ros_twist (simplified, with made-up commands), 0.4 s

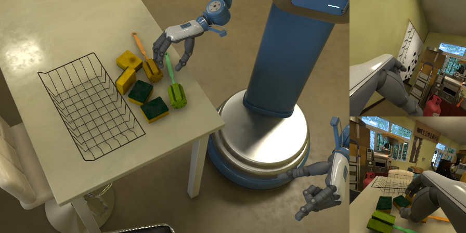R 305 -469 152, 56 -16 -81, 33 -86 40, 50, tips 21 31 176, 30 102 178, 6 102 178, -18 104 173, -39 107 155. L 774 47 321, 52 -77 -37, -84 -37 -40, 97, tips 21 16 175, 22 -143 178, 9 -62 106, -14 -57 94, -30 -56 85. Camera 1285 -178 1519, -48 -13 -87, -28 96 1

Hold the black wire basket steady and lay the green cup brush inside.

right_twist: {linear: {x: -0.046, y: 0.072, z: -0.069}, angular: {x: -0.29, y: 0.32, z: -0.09}}
right_gripper: {position: 0.052}
right_thumb: {thumb_x: 0.000, thumb_y: 0.003, thumb_z: -0.001}
right_index: {index_x: 0.000, index_y: 0.000, index_z: 0.000}
right_middle: {middle_x: 0.000, middle_y: 0.000, middle_z: 0.000}
right_ring: {ring_x: 0.000, ring_y: 0.000, ring_z: 0.000}
right_little: {little_x: 0.000, little_y: 0.000, little_z: 0.000}
left_twist: {linear: {x: 0.000, y: 0.000, z: 0.000}, angular: {x: 0.00, y: 0.00, z: 0.00}}
left_gripper: {position: 0.097}
left_thumb: {thumb_x: 0.000, thumb_y: 0.000, thumb_z: 0.000}
left_index: {index_x: 0.000, index_y: 0.000, index_z: 0.000}
left_middle: {middle_x: 0.000, middle_y: 0.000, middle_z: 0.000}
left_ring: {ring_x: 0.000, ring_y: 0.000, ring_z: 0.000}
left_little: {little_x: 0.000, little_y: 0.000, little_z: 0.000}
